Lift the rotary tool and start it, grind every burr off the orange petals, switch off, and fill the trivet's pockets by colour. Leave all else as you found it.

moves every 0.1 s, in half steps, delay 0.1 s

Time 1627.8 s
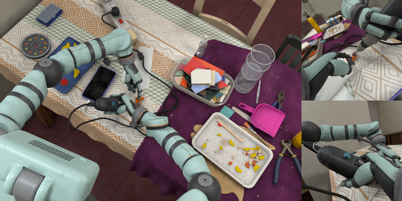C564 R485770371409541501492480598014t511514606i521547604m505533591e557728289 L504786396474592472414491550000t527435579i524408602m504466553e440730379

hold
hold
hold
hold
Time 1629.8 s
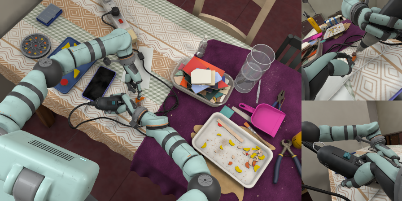C564 R485770372409541502493480598014t511514606i521547604m505533591e557729289 L504786396474592472414491550000t527435579i524408602m504466553e440730379

hold
hold
Li493510503
hold
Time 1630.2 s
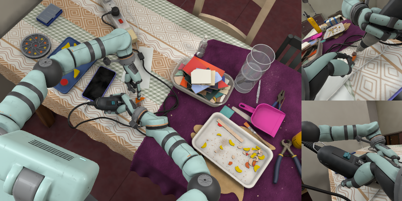C564 R485770372409541502493480598014t512514606i521547604m505533591e557729289 L503786396474592472414490550000t527435579i524407602m504466553e440730379

hold
Li493511503
hold
hold
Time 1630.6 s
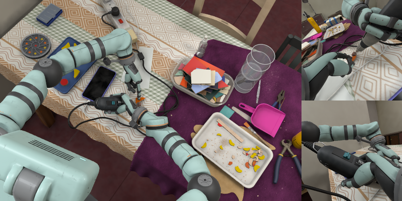C564 R485770372409541502493480598014t512514606i521547604m505533591e557729289 L503786396473592472414490550000t527435579i524407602m504466553e440730379

Li493510502
R501496502
hold
Li493512503
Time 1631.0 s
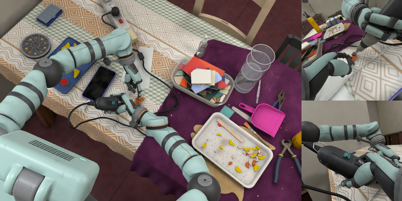C564 R485770372409541502493480598014t512514606i521547604m505533591e556729290 L503786396473592472414490550000t527435579i524407601m504466553e440730379

hold
Li493513503
hold
hold
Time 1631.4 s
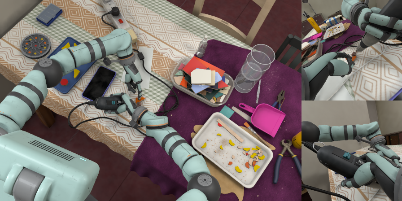C564 R485770372409541502493480598014t512514606i521547604m505533591e556729290 L504786396473592472414490550000t527435579i524407601m504466553e440730379

Li493513503
Li493513503
Li493513503
hold
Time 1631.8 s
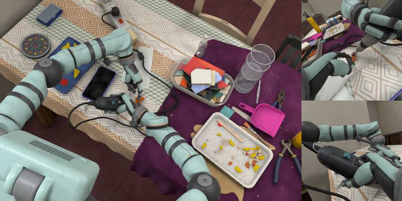C564 R485770372409541502493480598014t512514606i521547604m505533591e556729290 L504786396473592472414490550000t527435579i524408601m504466553e440730379

Li493513504
hold
hold
hold
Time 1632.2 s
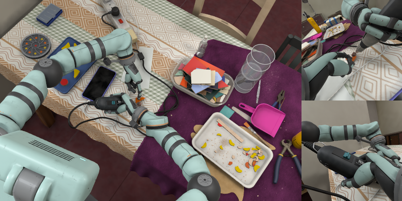C564 R485770372409541502493480598014t512514606i521547604m505533591e556729290 L504786396473592472414490550000t527435579i524409602m504466553e440730379

R501498502 Li493512504
Li493511504
hold
Li494510503
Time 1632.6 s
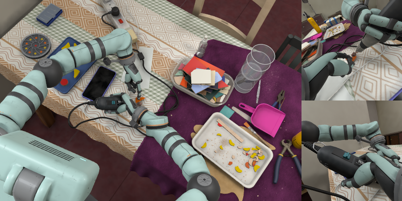C564 R485770372409541502493480598014t512514606i521547604m505533591e556729290 L503786396474592472414491550000t527435579i524408603m504466553e440730379

R502496499500498500500 Li493513503
hold
hold
Li494511503
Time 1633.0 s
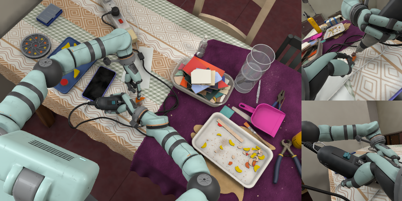C564 R485770372409541501493480598014t512514606i521547604m505533591e556729290 L504786396474592472414491550000t527435579i524409603m504466553e440730379

Li494510502
hold
hold
hold
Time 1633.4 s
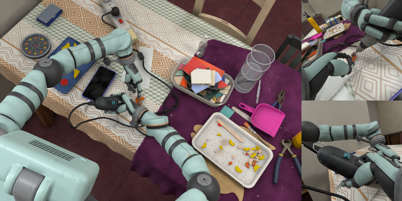C564 R485770372409541501493480598014t512514606i521547604m505533591e556729290 L504786396474592472414491550000t527435579i524408602m504466553e440730379

R501496502
Li493510503
hold
hold
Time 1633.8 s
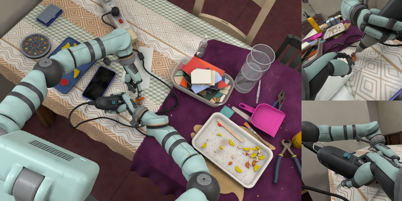C564 R486770373409541501493480598014t512514606i521547604m505533591e556728290 L504786396474592472414491550000t527435579i524408602m504466553e440730379

hold
R500496500500502500500
R501494502
R501494502
